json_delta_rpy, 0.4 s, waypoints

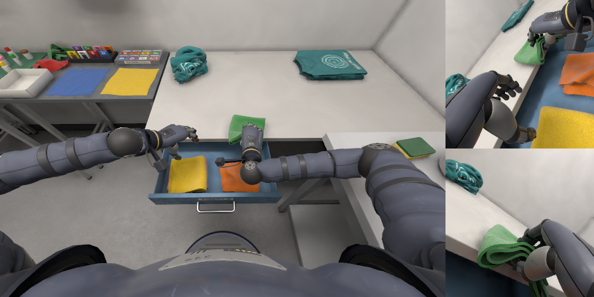R 545 -94 845, 65 -6 -76, 75 -8 65, 10, tips 16 38 122, 21 62 125, 4 64 125, -12 61 122, -28 63 110. L 450 128 889, 16 -14 -98, -73 65 -21, 68, tips 15 -5 125, 21 -88 125, 4 -88 125, -13 -89 122, -27 -87 110. Base. Head 0 56. Camera 121 0 1375, 56 0 -83, 0 -100 0

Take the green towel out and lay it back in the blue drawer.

{"right": {"position": {"x": -1.6, "y": 0.0, "z": 2.7}, "rotation": {"roll": 0.1, "pitch": 3.1, "yaw": 0.0}, "grip": 0.00, "thumb": {"thumb_x": 1.0, "thumb_y": 6.5, "thumb_z": -2.0}, "index": {"index_x": 0.1, "index_y": -6.4, "index_z": -1.1}, "middle": {"middle_x": 0.0, "middle_y": -3.5, "middle_z": -1.0}, "ring": {"ring_x": 0.0, "ring_y": -2.1, "ring_z": 0.0}, "little": {"little_x": 0.5, "little_y": -1.0, "little_z": 0.0}}, "left": {"position": {"x": 0.0, "y": -0.1, "z": -0.1}, "grip": 0.71, "index": {"index_x": -0.1, "index_y": 0.6, "index_z": 0.0}, "middle": {"middle_x": 0.0, "middle_y": -0.2, "middle_z": 0.0}, "ring": {"ring_x": 0.0, "ring_y": -0.2, "ring_z": 0.0}, "little": {"little_x": -1.0, "little_y": -3.5, "little_z": -1.4}}, "base": {"forward": 0.2, "left": 0.0, "turn_left": 0.0}}
